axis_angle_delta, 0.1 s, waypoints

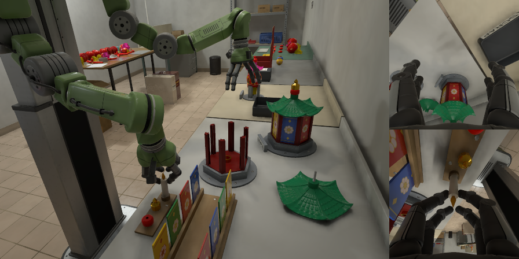R 416 -185 71, -13 41 -90, -95 -30 0, 12, tips 18 -15 147, 18 13 147, -18 10 147, -18 -10 147. L 547 355 181, 11 -9 -99, 61 79 0, 126, tips 18 74 147, 18 -74 147, -18 -74 147, -18 74 147. Base. Camera 704 -679 473, -32 84 -43, 94 33 -6

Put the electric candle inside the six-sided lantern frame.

right position: 0.0 -0.1 0.0; rotation: -0.53 -0.72 -0.45 0.2; gripper: 0.0; thumb: 0.0 0.6 -0.2; index: 0.0 -1.2 -0.5; middle: 0.0 0.0 0.0; ring: 0.0 0.0 0.0
left position: 0.0 0.0 0.0; rotation: -0.74 -0.67 -0.05 0.3
base: 0.0 0.0 0.0
